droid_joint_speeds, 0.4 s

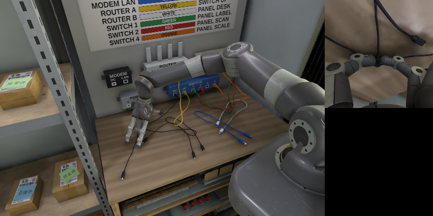R joints 30 87 67 76 -96 70 -106, 721 110 5, 5 16 -99, -62 78 9, 9, tips 0 -19 157, 30 125 157, 0 14 160, -30 121 160. Torso joints 881. Base. Camera 2 438 711, 68 -44 -59, -56 -82 -4

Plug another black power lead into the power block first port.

[0.01, -0.02, 0.00, 0.02, 0.01, 0.01, 0.00, 1.00, 0.000, 0.045, -0.029, 0.000, -0.027, 0.022, 0.000, -0.065, -0.051, 0.000, -0.033, 0.027, 0.000, 0.000, 0.000, 0.000]
